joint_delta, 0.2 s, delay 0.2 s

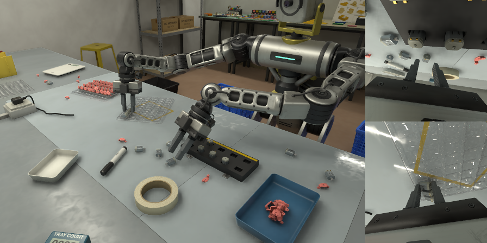R joints 51 57 -28 70 -114 99 148, 501 -483 23, 15 9 -98, -51 86 0, 28. L joints 79 -1 -82 65 44 -68 56, 609 -93 38, 62 -17 -77, 26 97 0, 34. Torso joints 241. Base. Camera 1046 352 486, -64 -60 -48, -68 73 -2

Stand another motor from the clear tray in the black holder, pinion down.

R499499499498500499499473 L481494492484485519502500 B500500500
